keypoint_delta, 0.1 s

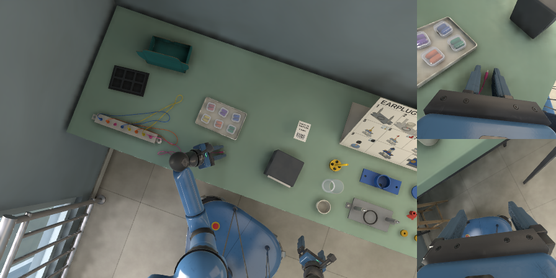R 434 1479 -308, 22 87 44, 80 10 -59, 94. L 53 1426 89, 73 66 21, 27 0 -96, 27. Base. Camera 2245, 0 99 10, 100 0 0

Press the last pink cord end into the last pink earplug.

R500500500 L500502500493500526508500474 B500500500
